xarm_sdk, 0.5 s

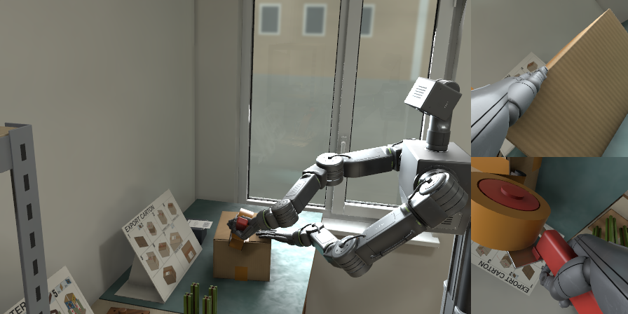R 680 77 1105, 96 -24 16, 17 3 -98, 0, tips 17 39 100, 16 48 104, 4 24 81, -7 17 77, -15 21 72. L 548 -148 913, 46 -16 -87, -82 29 -49, 25, tips 46 -87 62, 23 -120 82, 4 -129 86, -15 -121 82, -34 -103 71. Base. Camera 416 1455 1714, 17 -95 -26, -98 -18 2
right.set_servo_cartesian([680.3, 77.3, 1104.5, -80.9, 4.2, -103.1])
right.set_gripper_position(0)
right.move_thumb(16.6, 39.4, 99.7)
right.move_index(16.3, 48.4, 103.9)
right.move_middle(3.5, 24.0, 81.0)
right.move_ring(-7.0, 16.8, 76.9)
right.move_little(-15.0, 21.4, 72.0)
left.set_servo_cartesian([547.8, -147.6, 913.3, -150.7, -0.1, -109.3])
left.set_gripper_position(259)
left.move_thumb(46.4, -87.3, 62.1)
left.move_index(22.5, -120.2, 81.6)
left.move_middle(3.7, -128.7, 86.1)
left.move_ring(-14.7, -121.4, 82.1)
left.move_little(-33.5, -103.0, 71.1)
base.move(0.0, 0.0, 0.0)

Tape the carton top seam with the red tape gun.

right.set_servo_cartesian([683.1, 72.9, 1107.2, -85.9, -0.3, -101.2])
right.set_gripper_position(6)
right.move_thumb(12.0, 51.1, 94.0)
right.move_index(16.7, 34.0, 98.5)
right.move_middle(3.5, 21.0, 76.0)
right.move_ring(-7.1, 14.7, 72.4)
right.move_little(-11.0, 19.3, 67.0)
left.set_servo_cartesian([547.9, -146.5, 907.6, -152.1, -0.1, -109.3])
left.set_gripper_position(236)
left.move_thumb(46.3, -87.3, 62.1)
left.move_index(22.5, -115.2, 86.6)
left.move_middle(3.4, -131.2, 80.7)
left.move_ring(-14.6, -118.2, 85.3)
left.move_little(-33.6, -102.5, 71.9)
base.move(0.0, 0.1, 0.0)
